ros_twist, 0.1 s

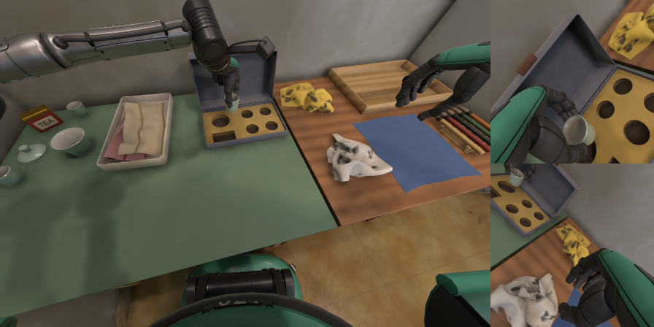R 433 -373 207, 0 -1 -100, 93 37 0, 30, tips 15 24 124, 21 69 126, 4 70 125, -13 70 121, -28 72 109. L 606 2 117, 0 1 -100, -98 20 1, 38, tips 15 -19 124, 24 -72 125, 6 -71 125, -10 -43 56, -22 -42 51. Base. Head -4 44. Camera 181 -6 423, 53 -5 -85, -7 -100 2

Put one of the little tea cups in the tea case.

right_twist: {linear: {x: 0.000, y: 0.000, z: 0.000}, angular: {x: 0.00, y: 0.00, z: 0.00}}
right_gripper: {position: 0.030}
right_thumb: {thumb_x: 0.000, thumb_y: 0.000, thumb_z: 0.000}
right_index: {index_x: 0.000, index_y: 0.000, index_z: 0.000}
right_middle: {middle_x: 0.000, middle_y: 0.000, middle_z: 0.000}
right_ring: {ring_x: 0.000, ring_y: 0.000, ring_z: 0.000}
right_little: {little_x: 0.000, little_y: 0.000, little_z: 0.000}
left_twist: {linear: {x: 0.067, y: -0.091, z: -0.029}, angular: {x: 0.03, y: -0.04, z: -0.12}}
left_gripper: {position: 0.023}
left_thumb: {thumb_x: 0.000, thumb_y: 0.000, thumb_z: 0.000}
left_index: {index_x: 0.000, index_y: 0.000, index_z: 0.000}
left_middle: {middle_x: 0.000, middle_y: 0.000, middle_z: 0.000}
left_ring: {ring_x: 0.000, ring_y: 0.000, ring_z: 0.000}
left_little: {little_x: 0.000, little_y: 0.000, little_z: 0.000}
cmd_vel: {linear: {x: 0.000, y: 0.000}, angular: {z: 0.00}}
head: {pan: 0.00, tilt: 0.00}
